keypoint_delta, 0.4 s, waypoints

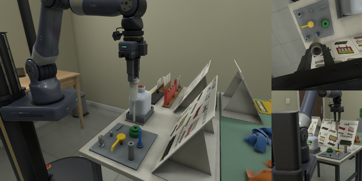R -8 145 517, 0 100 0, 45 0 89, 29. Camera 450, 0 35 93, 100 0 0

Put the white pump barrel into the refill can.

R519449640514500527488500476
